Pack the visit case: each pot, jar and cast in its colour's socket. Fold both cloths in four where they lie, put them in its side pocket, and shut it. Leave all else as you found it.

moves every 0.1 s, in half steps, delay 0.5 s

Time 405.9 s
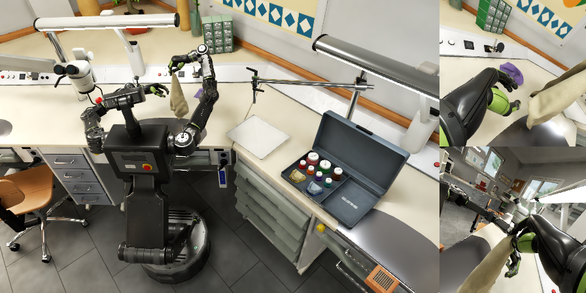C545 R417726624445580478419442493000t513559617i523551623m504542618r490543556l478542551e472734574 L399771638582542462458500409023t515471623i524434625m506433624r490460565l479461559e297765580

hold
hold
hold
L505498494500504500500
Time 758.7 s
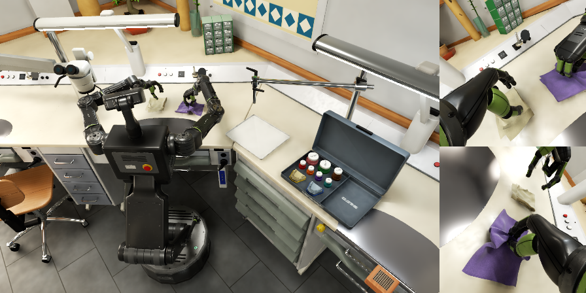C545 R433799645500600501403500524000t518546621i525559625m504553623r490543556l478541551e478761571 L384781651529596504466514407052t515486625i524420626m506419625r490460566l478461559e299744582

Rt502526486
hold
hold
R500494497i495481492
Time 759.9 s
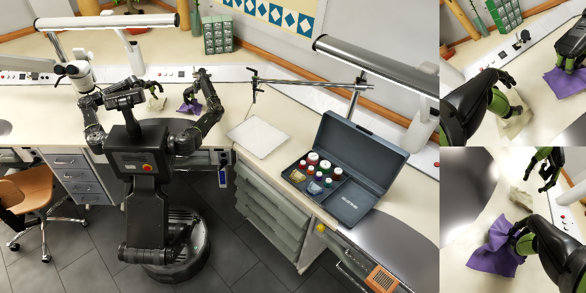C545 R433795645499600501403499524000t518547622i525559625m502550622r490543556l478541551e478760572 L384781651529596504466514407052t515486625i524420626m506419625r490460566l478461559e299744582

R500478497501500501500
R500482497
R500488497
hold
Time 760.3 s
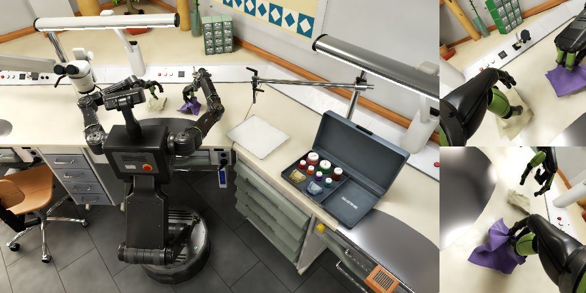C545 R433791645497600501403497524000t518547622i525559625m502550622r490543556l478541551e478758572 L384781651529596504466514407052t515486625i524420626m506419625r490460566l478461559e299744582

hold
hold
hold
hold
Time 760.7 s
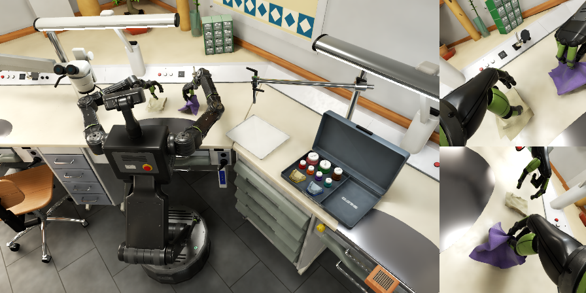C545 R433788645497600502403496524000t518547622i525559625m502550622r490543556l478541551e478757572 L384781651529596504466514407052t515486625i524420626m506419625r490460566l478461559e299744582

hold
R497494497
R497488497500500503500
R496478499502500504500
R493474499502500504500
R490472499502500504500e495484503
R492472500500500506500
R493472499500500506500
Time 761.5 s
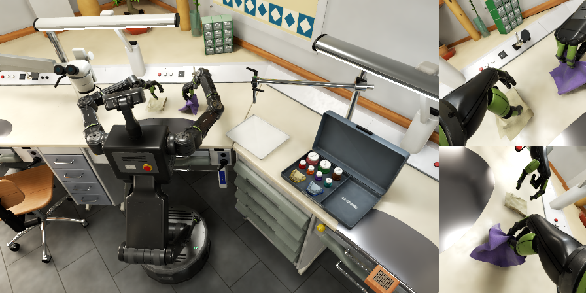C545 R432787645496600501403496524000t518547622i525559625m502550622r490543556l478541551e478756572 L384781651529596504466514407052t515486625i524420626m506419625r490460566l478461559e299744582

R491474498502500504500
R489474501503500505500
R483478504503500508500
R478484504503500511500
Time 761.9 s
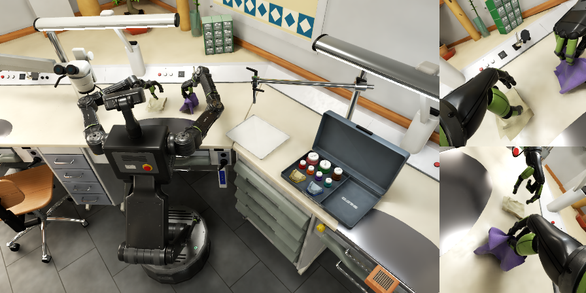C545 R430782646493600502403493524000t518547622i525559625m502550622r490543556l478541551e477753572 L384781651529596504466514407052t515486625i524420626m506419625r490460566l478461559e299744582

R475488504502500513500
R475488504502500513500
R475488504504502514500
R475492504505502512500
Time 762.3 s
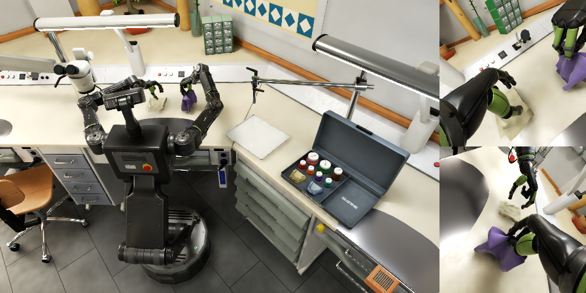C545 R428777646489599503404488524000t518547622i525559625m502550622r490543556l478541551e476752573 L384781651529596504466514407052t515486625i524420626m506419625r490460566l478461559e299744582

R475498504503500511500
R475500504503500511500
R476502503504500514500
R476504503504500514500
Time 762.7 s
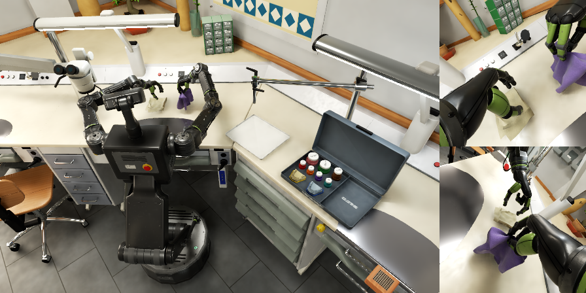C545 R422774648480598505405479523000t518547622i525559625m502550622r490543556l478541551e475754574 L384781652529596504466514407052t515486625i524420626m506419625r490460566l478461559e299744582

R479504503503500511500
R483500501503500508500
R489500501
R493500499500500503500
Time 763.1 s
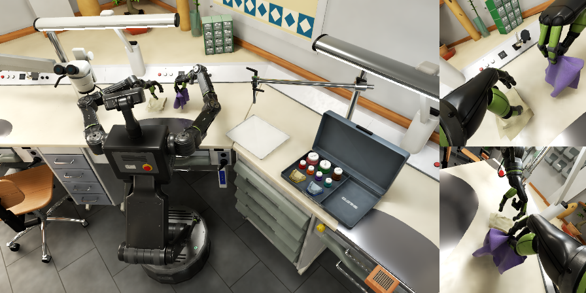C545 R417774650471595508407470523000t518547622i525559625m502550622r490543556l478541551e473757574 L384781651529596504466514407052t515486625i524420626m506419625r490460566l478461559e299744582

hold
hold
R503496497
hold
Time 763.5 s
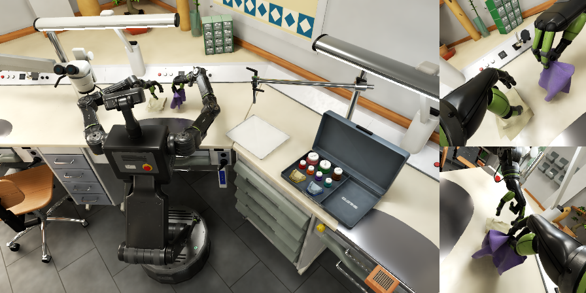C545 R412775651464593510410463522000t518547621i525559625m502550622r490543556l478541551e472759575 L384781651529596504466514407052t515486625i524420626m506419625r490460566l478461559e299744582

hold
hold
hold
hold
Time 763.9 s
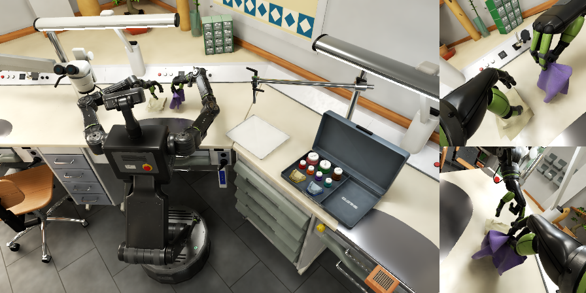C545 R412775651463592509410462522000t518547621i525559625m502550622r490543556l478541551e471760575 L384781651529596504466514407052t515486625i524420626m506419625r490460566l478461559e299744582

R504500496
R508504494501500501500
R514510494502500504500
R519514493502500507500
R522516490
R522514490502500504500e516512491
R522510490e515506492
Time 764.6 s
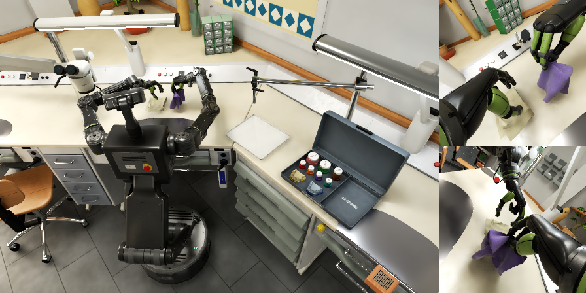C545 R412775651463592509410462522000t518547621i525559625m502550622r490543556l478541551e472760574 L384781651529596504466514407052t515486625i524420626m506419625r490460566l478461559e299744582

R524508492e512504492
R524508492
R524508492499500501500
R524508492
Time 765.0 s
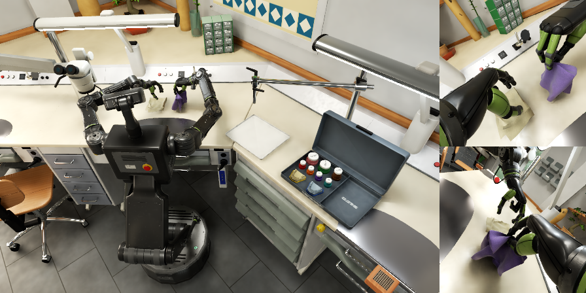C545 R416779650460591511412458522000t518547621i525559625m502550622r490543556l478541551e476764572 L384781652529596504466514407052t515486625i524420626m506419625r490460566l478461559e299744582

R524508492
R524508492501500501500
R524508492
R524508492
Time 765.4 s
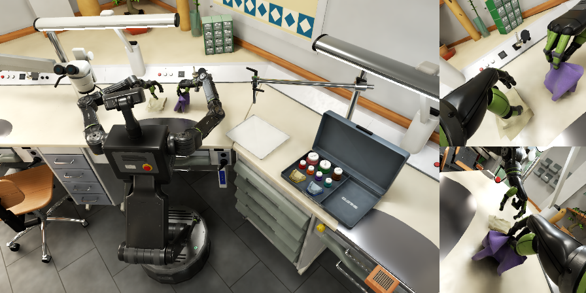C545 R421781648459590511412457522000t518547621i525559625m502550622r490543556l478541551e479765570 L384781651529596504466514407052t515486625i524420626m506419625r490460566l478461559e299744582

R524506492
R522506490
R522508490
R518506492
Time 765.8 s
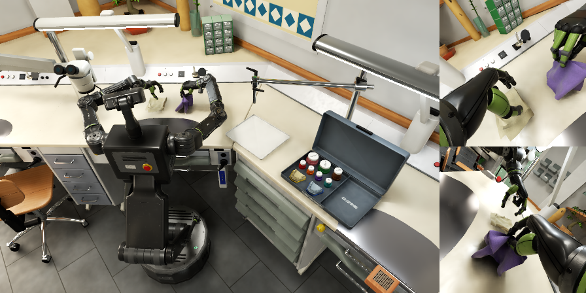C545 R426783647458590511413456522000t518547621i525559625m502550622r490543556l478541551e482767568 L384781651529596504466514407052t515486625i524420626m506419625r490460566l478461559e299744582

R511502494
hold
hold
hold
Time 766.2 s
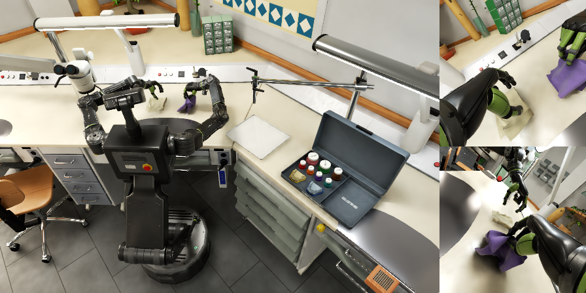C545 R431785646458590511413456522000t518547621i525559625m502550622r490543556l478541551e484768566 L384781651529596504466514407052t515486625i524420626m506419625r490460566l478461559e299744582

hold
hold
hold
hold
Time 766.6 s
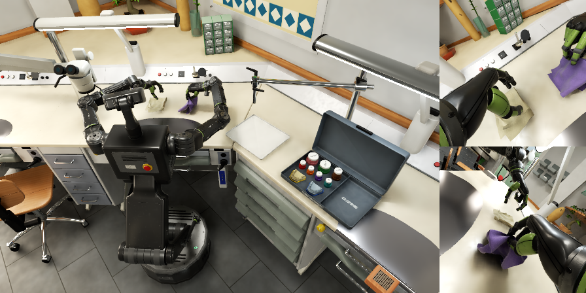C545 R434786645458590511413456522000t518547621i525559625m502550622r490543556l478541551e485769565 L384781651529596504466514407052t515486625i524420626m506419625r490460566l478461559e299744582

R500496494
R501498490
R503498484
R507498480
R507498477
R506500478
R506498478
R506498478e518500486
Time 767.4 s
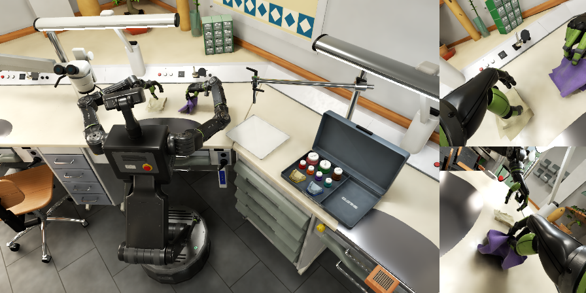C545 R434786644458590511413456522000t518547621i525559625m502550622r490543556l478541551e487769564 L384781651529596504466514407052t515486625i524420626m506419625r490460566l478461559e299744582

R506498478
R506498478
R505498483
R504498490
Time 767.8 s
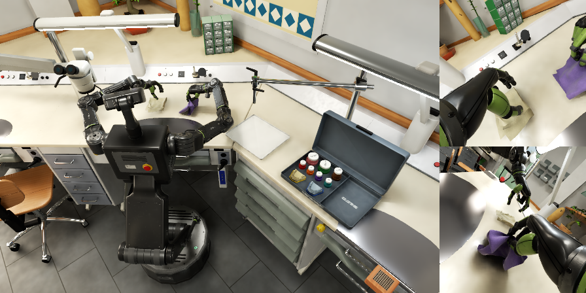C545 R435786639458590511413456522000t518547621i525559625m502550622r490543556l478541551e491771561 L384781651529596504466514407052t515486625i524420626m506419625r490460566l478461559e299744582

hold
hold
hold
hold
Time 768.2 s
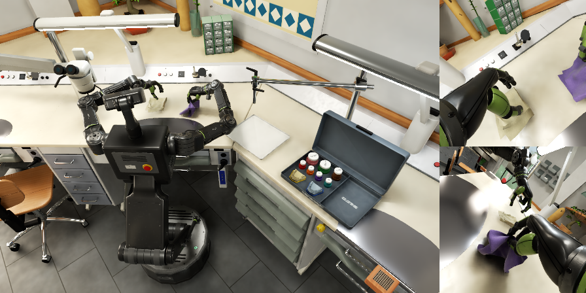C545 R437786636458590511413456522000t518547621i525559625m502550622r490543556l478541551e494772557 L384781651529596504466514407052t515486625i524420626m506419625r490460566l478461559e299744582

hold
R501498496
R507500495
R512500495
R517502496
R518502495
R518502495
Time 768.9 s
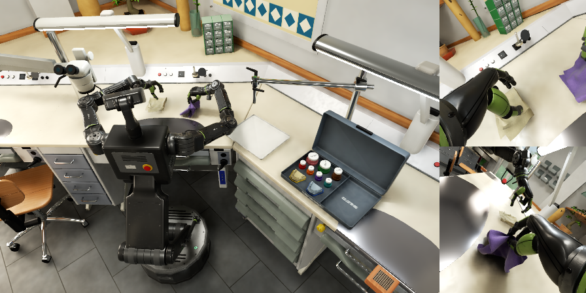C545 R437786635458590511413456522000t518547621i525559625m502550622r490543556l478541551e495772557 L384781651529596504466514407052t515486625i524420626m506419625r490460566l478461559e299744582

R518500495
R518500495
R518500495
R517502496
